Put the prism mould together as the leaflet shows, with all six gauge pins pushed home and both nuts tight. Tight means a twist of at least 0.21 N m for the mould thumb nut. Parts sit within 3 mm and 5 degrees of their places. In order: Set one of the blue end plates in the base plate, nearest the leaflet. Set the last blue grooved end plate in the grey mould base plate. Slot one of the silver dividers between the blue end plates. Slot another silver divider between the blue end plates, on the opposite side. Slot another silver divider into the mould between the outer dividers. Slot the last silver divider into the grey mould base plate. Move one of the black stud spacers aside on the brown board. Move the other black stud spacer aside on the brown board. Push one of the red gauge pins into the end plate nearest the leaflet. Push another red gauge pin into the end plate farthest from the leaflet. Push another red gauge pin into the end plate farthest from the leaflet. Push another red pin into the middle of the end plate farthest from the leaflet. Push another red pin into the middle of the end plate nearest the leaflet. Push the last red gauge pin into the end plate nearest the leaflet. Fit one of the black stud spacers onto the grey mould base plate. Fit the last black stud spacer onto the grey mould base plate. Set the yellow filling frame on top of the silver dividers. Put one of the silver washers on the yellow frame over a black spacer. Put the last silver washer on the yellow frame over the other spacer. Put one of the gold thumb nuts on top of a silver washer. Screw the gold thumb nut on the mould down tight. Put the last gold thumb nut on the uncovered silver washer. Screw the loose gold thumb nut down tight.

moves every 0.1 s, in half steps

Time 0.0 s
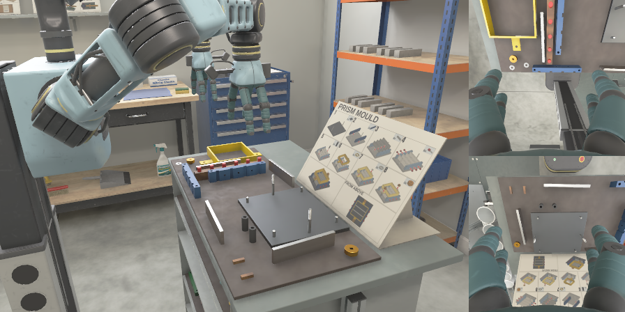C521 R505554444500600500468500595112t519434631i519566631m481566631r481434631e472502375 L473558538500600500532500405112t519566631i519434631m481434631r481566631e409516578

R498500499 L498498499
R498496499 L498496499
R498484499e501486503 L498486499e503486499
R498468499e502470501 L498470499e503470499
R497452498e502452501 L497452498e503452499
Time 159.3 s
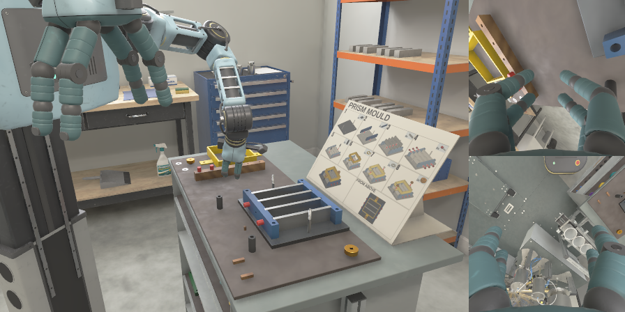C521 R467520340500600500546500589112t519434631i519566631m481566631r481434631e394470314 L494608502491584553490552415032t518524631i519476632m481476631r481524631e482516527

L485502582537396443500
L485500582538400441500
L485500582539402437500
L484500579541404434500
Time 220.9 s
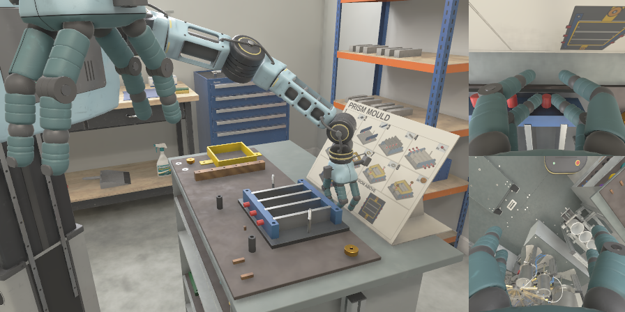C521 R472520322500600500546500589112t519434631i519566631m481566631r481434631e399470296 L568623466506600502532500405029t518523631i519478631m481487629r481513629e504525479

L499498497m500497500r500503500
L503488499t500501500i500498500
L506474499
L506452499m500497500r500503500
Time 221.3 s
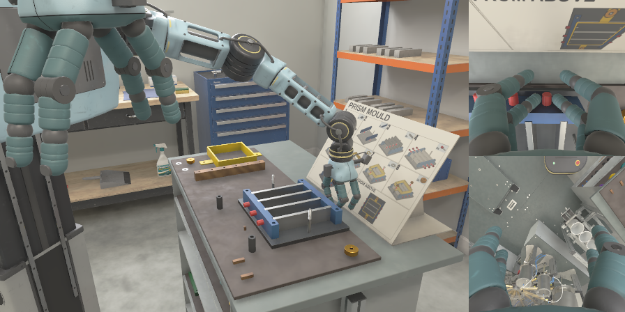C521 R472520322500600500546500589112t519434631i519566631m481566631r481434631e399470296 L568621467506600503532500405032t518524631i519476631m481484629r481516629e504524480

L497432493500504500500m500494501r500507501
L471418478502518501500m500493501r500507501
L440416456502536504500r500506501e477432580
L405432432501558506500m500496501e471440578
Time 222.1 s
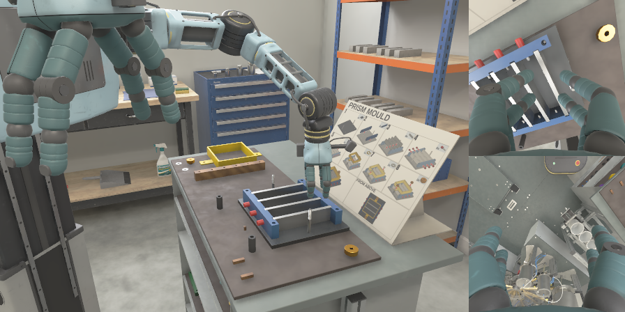C521 R471520322500600500546500589112t519434631i519566631m481566631r481434631e399470296 L546603451505600502483503402032t518524631i519476631m481476631r481524631e500509495

L356504398502590508500
L356508398500590507500e502498497
L357518400500588507500
L371540409500580507500
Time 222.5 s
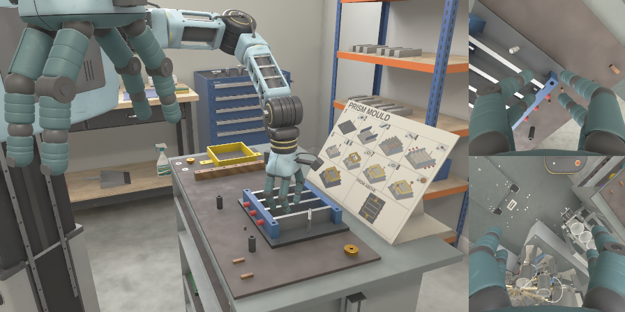C521 R472520322500600500546500589112t519434631i519566631m481566631r481434631e399470296 L523604435503600501439503421032t518524631i519476631m481476631r481524631e501509493

L388562422499568506500
L423576446499548506500
L457572467
L482552484498512503500
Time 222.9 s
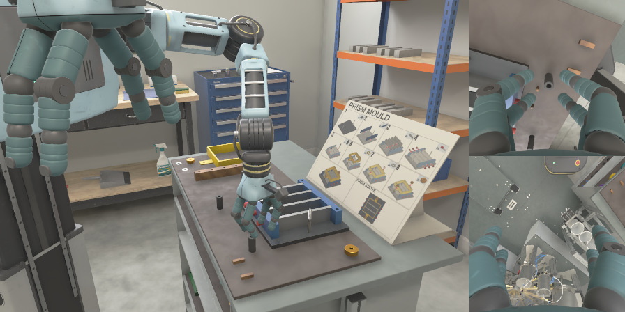C521 R472520322500600500546500589112t519434631i519566631m481566631r481434631e399470296 L508613425501600501418501443032t518524631i519476631m481476631r481524631e505514484

hold
hold
hold
hold
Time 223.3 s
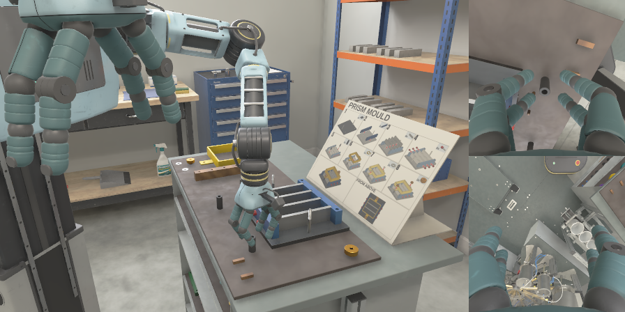C521 R472520322500600500546500589112t519434631i519566631m481566631r481434631e399470296 L507617425500600500417500445032t518524631i519476631m481476631r481524631e505516482

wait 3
L504504498
hold
L504504498
hold
hold
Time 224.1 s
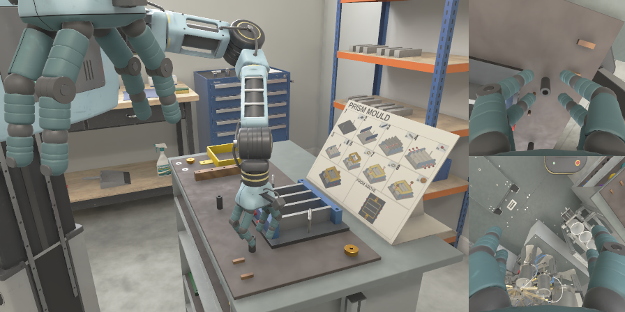C521 R472520322500600500546500589112t519434631i519566631m481566631r481434631e399470296 L508617425500600500417500445032t518524631i519476631m481476631r481524631e505516482

L504516498t500498500i500504499m500503500r500496499
L506526499503498499500t500494499i500510498m500509498r500490498
L506536499t500498499i500505499m500503499r500496499
L506536499t500501500i500498500m500499500r500502500
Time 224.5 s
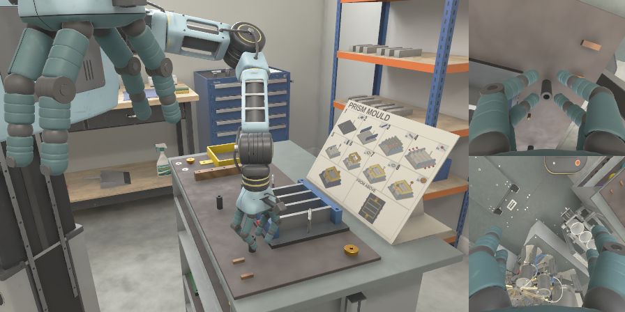C521 R472520322500600500546500589112t519434631i519566631m481566631r481434631e399470296 L508620425500600501417500444023t518521630i519482630m481481630r481518630e505518481

L502526497i500496501m500496501
L501516498
Lr500502501
hold
hold
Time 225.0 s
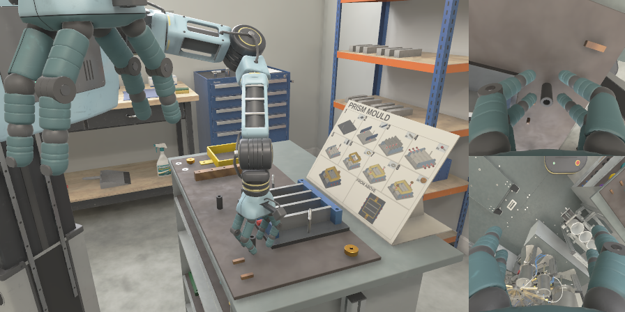C521 R472520322500600500546500589112t519434631i519566631m481566631r481434631e399470296 L508623425500600501417501444028t518523631i519478631m481478631r481523631e505519480

Lm500508500r500491500
Lm500512497r500487497
Lm500512497r500487497
Lm500512497r500487496
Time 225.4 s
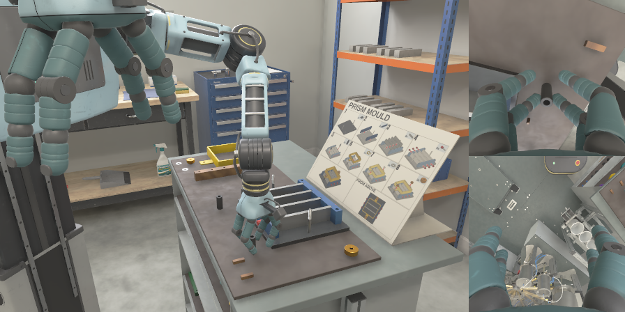C521 R472520322500600500546500589112t519434631i519566631m481566631r481434631e399470296 L508623425500600501417500444028t518523631i519478631m481485630r481515630e505519480

Lm500512496r500487495
Lr500486494
Lm500512495r500487494
hold
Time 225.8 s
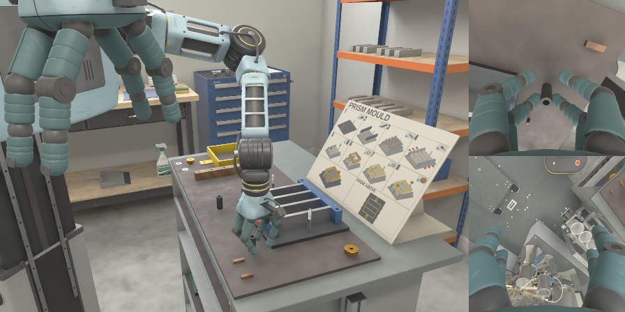C521 R472520322500600500546500589112t519434631i519566631m481566631r481434631e399470296 L508623425500600501417500444028t518523631i519478631m481485630r481513630e505519480

hold
L502486497
L502468497
L504446498e493464538
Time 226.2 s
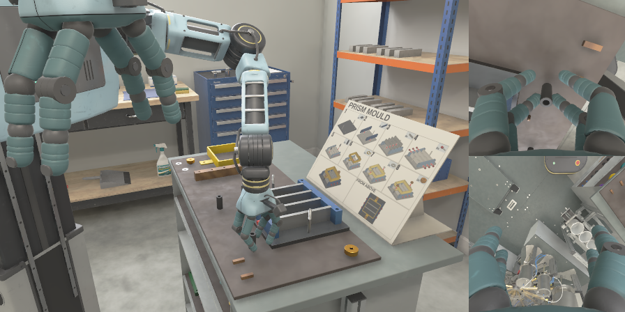C521 R472520322500600500546500589112t519434631i519566631m481566631r481434631e399470296 L508620425500600501417501444028t518523631i519478631m481485630r481513630e505518481

L507432500500498500500
L521412504500494500500
L540398511500484500500
L574404524500472500500
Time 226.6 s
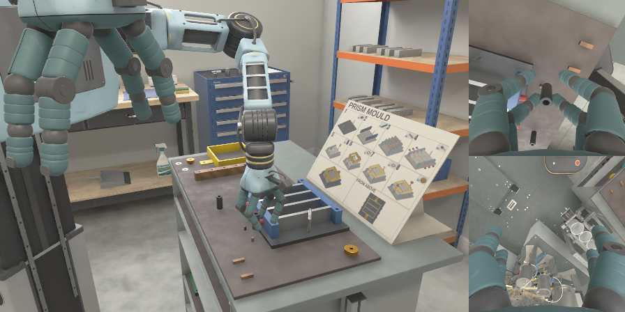C521 R472520322500600500546500589112t519434631i519566631m481566631r481434631e399470296 L512605427501600500420501440028t518523631i519478631m481485630r481513630e504511486

L605422536502460501500
L629452546502450501500
L639478548502446501500
L635498548500448500500
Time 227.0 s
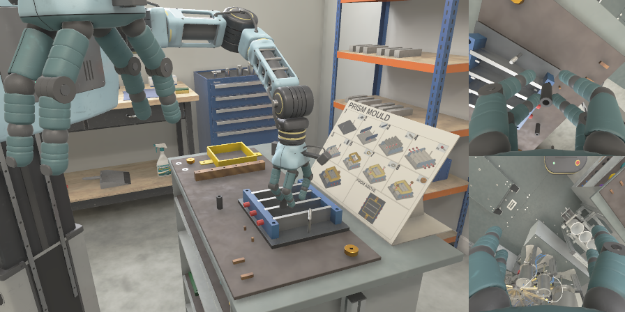C521 R472520322500600500546500589112t519434631i519566631m481566631r481434631e399470296 L531597434500600500438500422028t518523631i519478631m481485630r481513630e502508491

L622510542500454500500
L592520533501464498500
L563526520501476498500
L534524509
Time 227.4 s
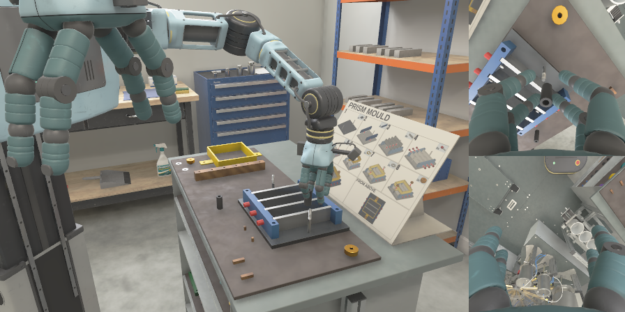C521 R472520322500600500546500589112t519434631i519566631m481566631r481434631e399470296 L545600440499600500454500411028t518523631i519478631m481485630r481513630e503509489

hold
hold
hold
hold
L502506497501498498500
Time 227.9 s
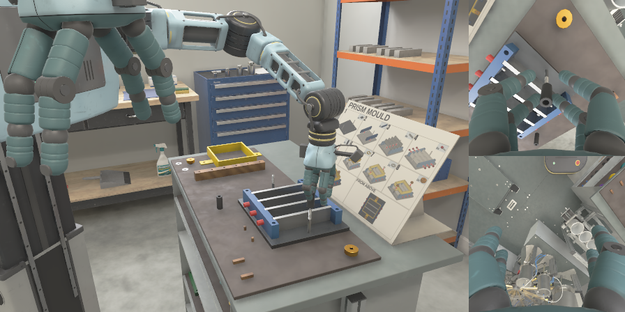C521 R472520322500600500546500589112t519434631i519566631m481566631r481434631e399470296 L546601440500600500455500411028t518523631i519478631m481485630r481513630e504510488

L502510497503498495500
L500514496506498494500e496496510
L500516496e498494508
L500516496
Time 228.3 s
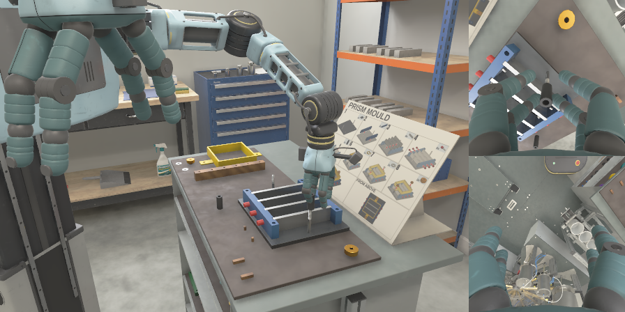C521 R472520322500600500546500589112t519434631i519566631m481566631r481434631e399470296 L546603440503600502456503410028t518523631i519478631m481485630r481513630e504510487

L501516498
L501518498
L501518498
L502518497
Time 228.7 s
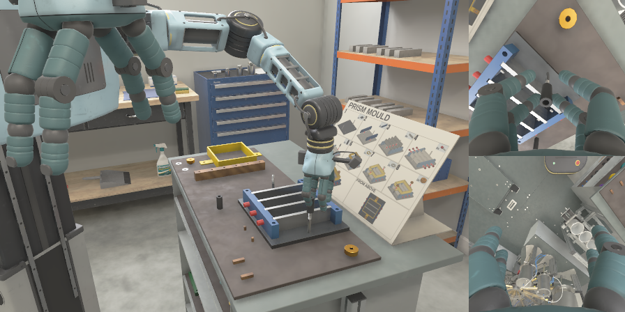C521 R472520322500600500546500589112t519434631i519566631m481566631r481434631e399470296 L546605440503600503456504410028t518523631i519478631m481485630r481513630e504510486

L502518497
L502518497
L502518497
L502518497
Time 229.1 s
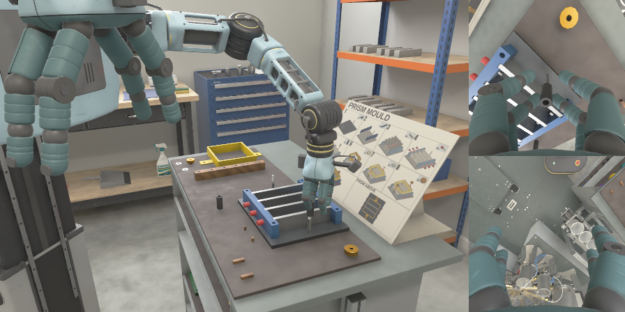C521 R472520322500600500546500589112t519434631i519566631m481566631r481434631e399470296 L546607440503600503456504410028t518523631i519478631m481485630r481513630e505511485

L502518497
L500518496
L500518496
L499518497
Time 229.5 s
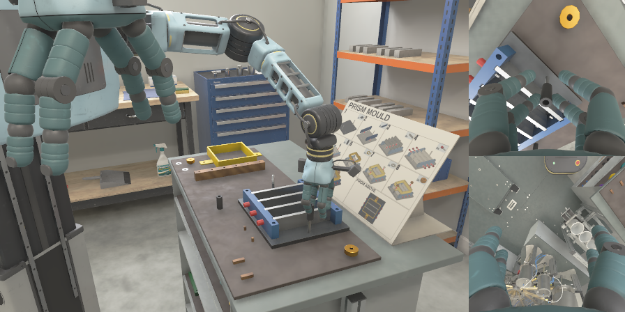C521 R472520322500600500546500589112t519434631i519566631m481566631r481434631e399470296 L546610440503600503456504410028t518523631i519478631m481485630r481513630e505513484

L501518498
L501520498
R502504497 L502498497
hold
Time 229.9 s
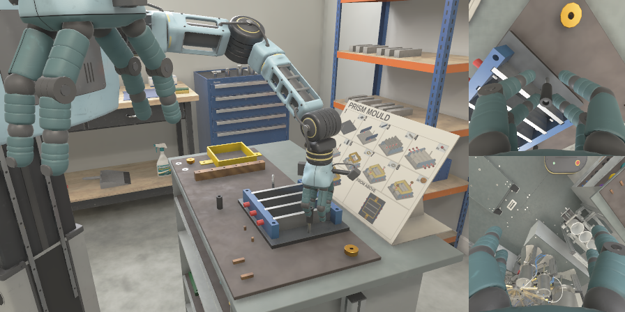C521 R472520322500600500546500589112t519434631i519566631m481566631r481434631e399470296 L546611440503600503456504410028t518523631i519478631m481485630r481513630e505514483

hold
hold
hold
hold
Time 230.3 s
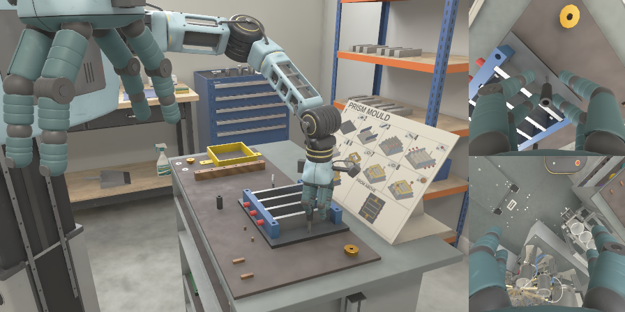C521 R471520322500600500546500589112t519434631i519566631m481566631r481434631e399471296 L546610440503600503456504410028t518523631i519478631m481485630r481513630e505513484

L503498499
L503492499
hold
hold
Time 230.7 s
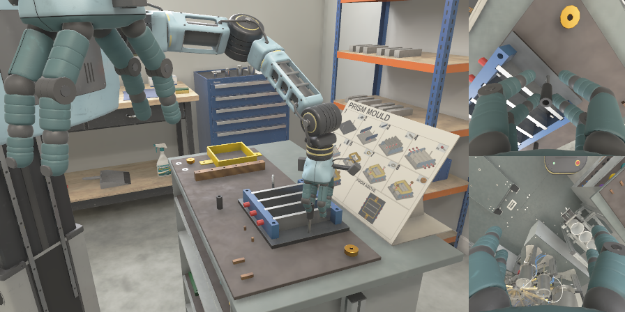C521 R472520322500600500546500589112t519434631i519566631m481566631r481434631e399470296 L546609440503600503456504410028t518523631i519478631m481485630r481513630e505512484

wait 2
L502502497
hold
L500506496
L501512494501502498500
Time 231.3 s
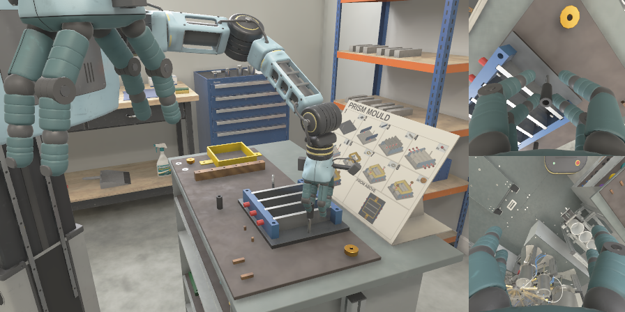C521 R472520322500600500546500589112t519434631i519566631m481566631r481434631e399471296 L546609440503600503456504410028t518523631i519478631m481485630r481513630e505512485

L501516494
L502518497
L502518497
R500504496 L502502497
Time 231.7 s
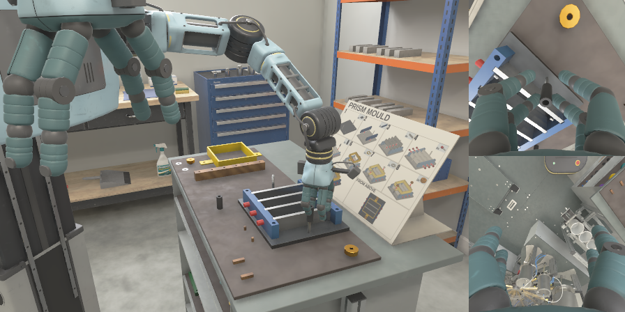C521 R471520322500600500546500589112t519434631i519566631m481566631r481434631e399470296 L546611440503600503455504411028t518523631i519478631m481485630r481513630e505513483

L502496497
hold
hold
hold
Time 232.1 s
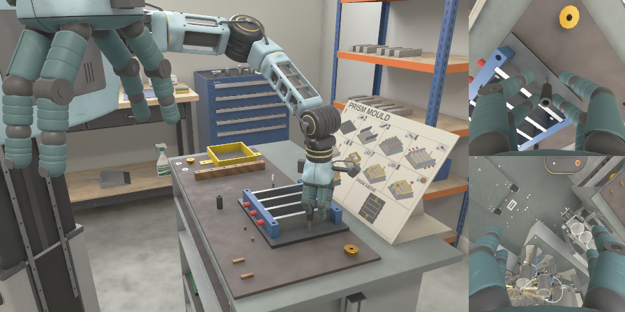C521 R471520322500600500546500589112t519434631i519566631m481566631r481434631e399471296 L546610440504600503455504411028t518523631i519478631m481485630r481513630e505513484

hold
L502498497502500501500
L501492498
hold
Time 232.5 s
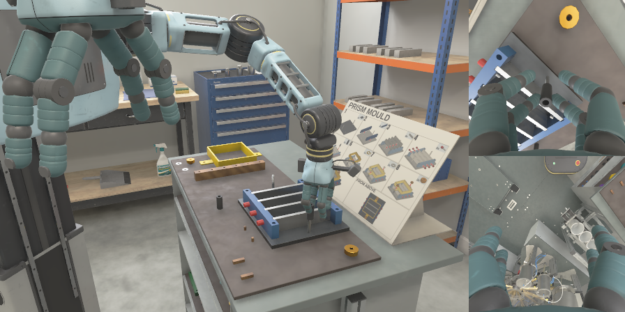C521 R471520322500600500546500589112t519434631i519566631m481566631r481434631e399471296 L546609440503600503455505411028t518523631i519478631m481485630r481513630e505513484

L501496498
L502500497
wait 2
L502504497
L504510498
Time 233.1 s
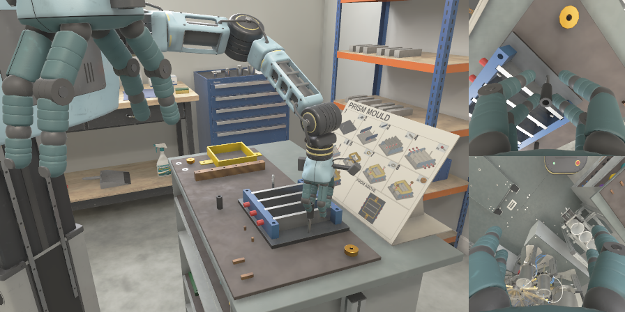C521 R471520322500600500546500589112t519434631i519566631m481566631r481434631e399471296 L546608440503600504455505411028t518523631i519478631m481485630r481513630e505512484

L505514496
L505518496
L502518497
L502518497
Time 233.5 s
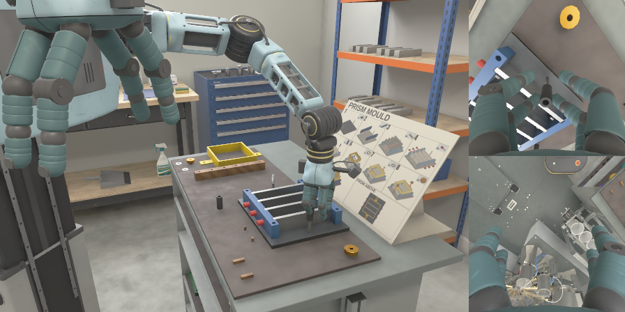C521 R471520322500600500546500589112t519434631i519566631m481566631r481434631e399471296 L547610440503600504455505411028t518523631i519478631m481485630r481513630e505513483

L502518497
L502518497498500499500
L502518497
L502520497
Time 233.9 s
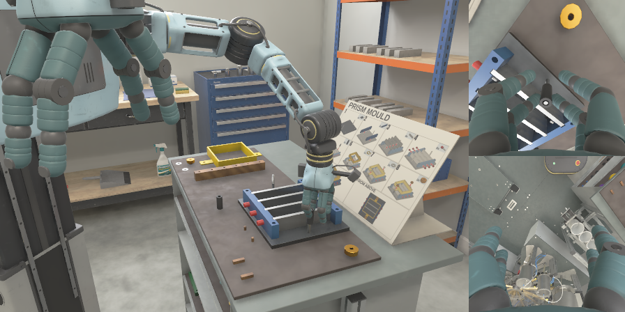C521 R471520322500600500546500589112t519434631i519566631m481566631r481434631e399471296 L547613440503600503455504411028t518523631i519478631m481485630r481513630e505514483

L502520497
L502520497
L502518497
L502518497
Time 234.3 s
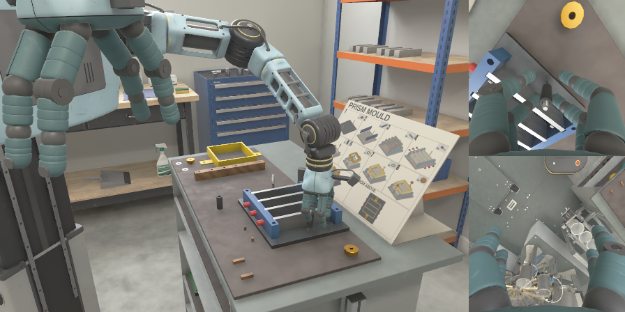C521 R471520322500600500546500589112t519434631i519566631m481566631r481434631e399471296 L547615440504600503455504411028t518523631i519478631m481485630r481513630e505516482

L502518497
L502518497
L502518497
L502518497
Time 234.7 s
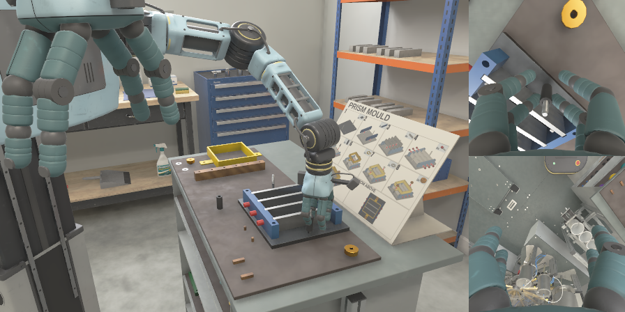C521 R471520322500600500546500589112t519434631i519566631m481566631r481434631e399471296 L546618440504600503455504411028t518523631i519478631m481485630r481513630e505517481

L502518497
hold
hold
hold
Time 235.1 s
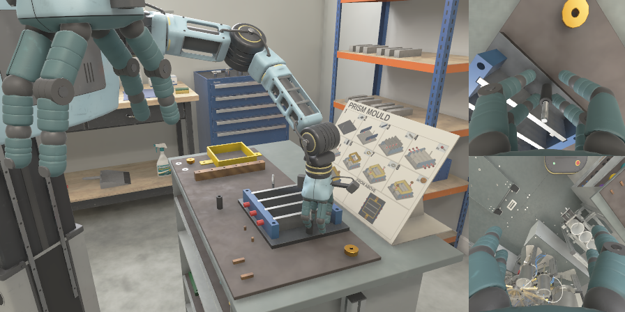C521 R471520322500600500546500589112t519434631i519566631m481566631r481434631e399471296 L546620440504600503455504411028t518523631i519478631m481485630r481513630e506518480

Lr500488495
Lm500506498r500494498
L504498498m500499500r500501500
L502490497t500503500i500497500m500498500r500502500
L502478497t500501500i500498500m500498500r500502500
L502458497
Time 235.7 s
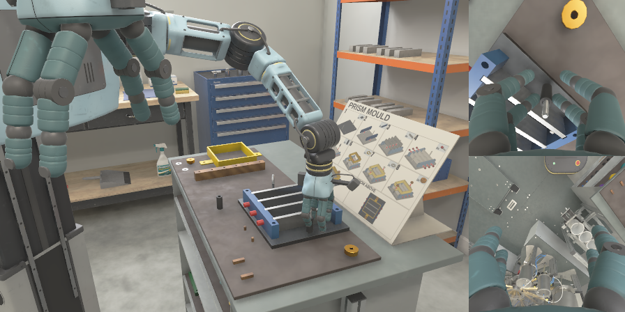C521 R471520322500600500546500589112t519434631i519566631m481566631r481434631e399471296 L547617440504600503455504411032t518524631i519476631m481483630r481515630e505517481

L498442499502498501500t500499500
L484436511502492501500m500495500r500506500
L463442526500484500500m500494500r500507501
L427462554499472502500r500507501
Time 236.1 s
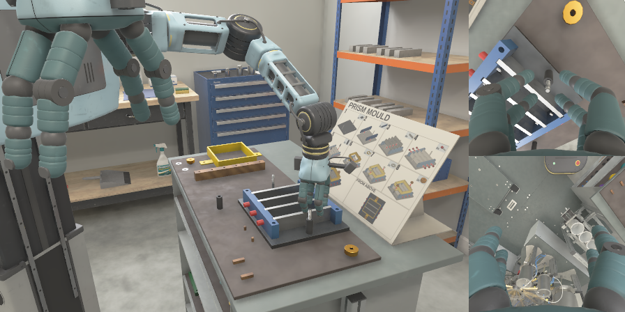C521 R471520322500600500546500589112t519434631i519566631m481566631r481434631e399471296 L544607442504600503460504409031t518523631i519476631m481478630r481520630e504512487

L396480577498460503500t500501501m500497501
L371494595498450503500
L358500601498446503500
L354502603498444503500r500501500
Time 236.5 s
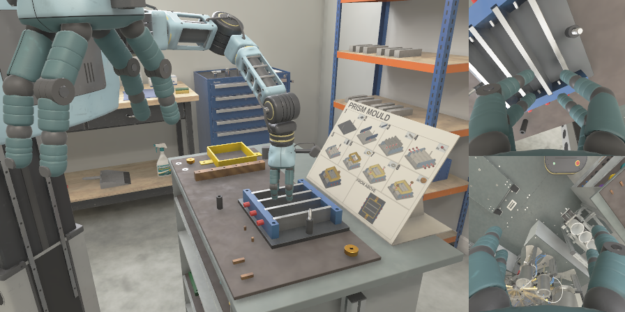C521 R471520322500600500546500589112t519434631i519566631m481566631r481434631e399471296 L524606457503600502485503401032t518524632i519476631m481476631r481523631e492510505

L353502602497442505500
L353502605497442505500
L355504601497444505500
L368524593500450504500
